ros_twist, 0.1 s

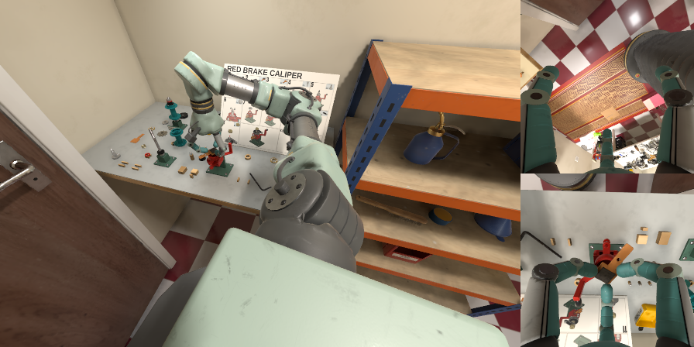R 378 -486 98, 0 0 -100, 92 -39 0, 30, tips 0 -24 132, 20 11 132, -19 10 132. L 327 356 243, 0 0 -100, 0 -100 0, 142, tips 0 82 147, 71 -41 147, -71 -41 147. Base. Head -68 46. Camera 54 -90 505, 26 -64 -73, -93 -37 0

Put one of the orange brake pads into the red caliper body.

right_twist: {linear: {x: 0.001, y: -0.001, z: -0.007}, angular: {x: 0.00, y: 0.00, z: 0.00}}
right_gripper: {position: 0.014}
right_thumb: {thumb_x: 0.000, thumb_y: 0.000, thumb_z: 0.000}
right_index: {index_x: 0.000, index_y: 0.000, index_z: 0.000}
right_middle: {middle_x: 0.000, middle_y: 0.000, middle_z: 0.000}
left_twist: {linear: {x: 0.000, y: 0.000, z: 0.000}, angular: {x: 0.00, y: 0.00, z: 0.00}}
left_gripper: {position: 0.142}
left_thumb: {thumb_x: 0.000, thumb_y: 0.000, thumb_z: 0.000}
left_index: {index_x: 0.000, index_y: 0.000, index_z: 0.000}
left_middle: {middle_x: 0.000, middle_y: 0.000, middle_z: 0.000}
cmd_vel: {linear: {x: 0.000, y: 0.000}, angular: {z: 0.00}}
head: {pan: 0.00, tilt: 0.00}
